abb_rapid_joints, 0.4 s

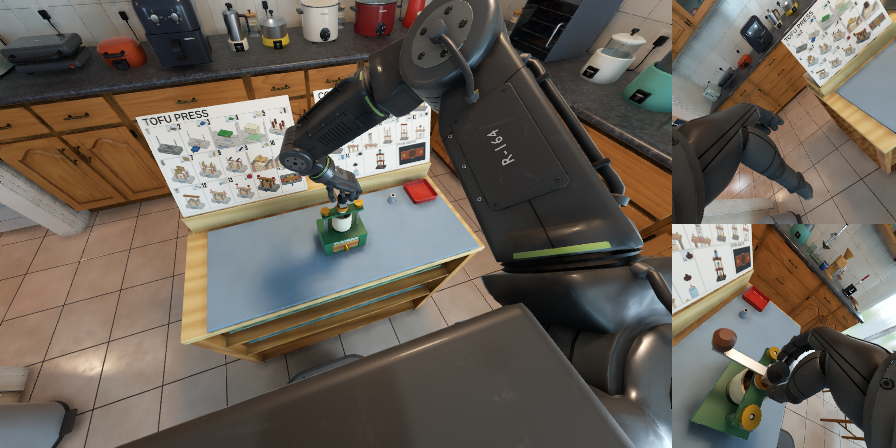R joints 114 7 -143 87 108 -81 158, 515 -160 1003, 0 0 -100, -11 -99 0, 35, tips 12 15 105, 20 63 105, 5 63 105, -8 33 55, -18 32 50. L joints 67 124 -59 121 106 -57 1, 325 489 1186, 0 0 -100, -100 0 0, 81, tips 13 10 103, 18 -89 104, 3 -89 105, -11 -90 102, -24 -88 86. Torso joints 804. Base. Head -17 54. Camera 122 -19 1464, 56 -17 -81, -29 -96 0
T_ROB_R: MoveAbsJ [113.6,7.4,-142.6,87.4,108.1,-80.9,158.5], vmax, fine, tool0;
T_ROB_R: g_MoveTo 35.4;
T_ROB_R: Set_thumb [12.3,15.0,104.8];
T_ROB_R: Set_index [19.6,62.8,105.4];
T_ROB_R: Set_middle [5.1,63.2,105.5];
T_ROB_R: Set_ring [-8.4,33.4,55.5];
T_ROB_R: Set_little [-18.0,32.4,50.4];
T_ROB_L: MoveAbsJ [67.4,124.1,-58.7,121.4,106.2,-56.8,1.4], vmax, fine, tool0;
T_ROB_L: g_MoveTo 80.6;
T_ROB_L: Set_thumb [12.6,10.3,103.3];
T_ROB_L: Set_index [17.8,-89.0,104.3];
T_ROB_L: Set_middle [3.4,-89.5,105.3];
T_ROB_L: Set_ring [-10.6,-90.1,102.1];
T_ROB_L: Set_little [-23.7,-87.8,85.8];
Set_torso [804.0];
Set_base [0.0,0.0,0.0];
Set_head [-17.1,54.4];

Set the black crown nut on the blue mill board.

T_ROB_R: MoveAbsJ [113.6,7.4,-142.6,87.6,107.8,-80.8,158.3], vmax, fine, tool0;
T_ROB_R: g_MoveTo 23.7;
T_ROB_R: Set_thumb [12.3,21.0,104.8];
T_ROB_R: Set_index [19.6,57.8,105.4];
T_ROB_R: Set_middle [5.1,58.2,105.5];
T_ROB_R: Set_ring [-8.4,33.4,55.3];
T_ROB_R: Set_little [-17.8,32.4,50.5];
